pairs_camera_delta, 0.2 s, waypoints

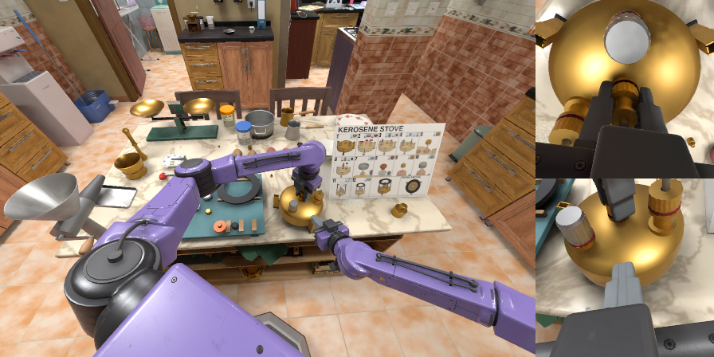R 166 146 680, -28 -29 91, 94 -25 21, 0. L 132 64 737, 0 65 76, -66 -57 49, 26. Base. Head 31 49. Camera 701, 0 -66 -75

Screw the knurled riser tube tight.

R: position x=+0 y=+6 z=+8 rotation rx=-1.2 ry=+0.2 rz=-0.1 | L: position x=+1 y=+0 z=+2 rotation rx=+0.0 ry=+4.6 rz=+5.2 grip=-8 | base forward=+0 left=+0 turn_left=+0.0 | head pan=-0.1 tilt=+0.0
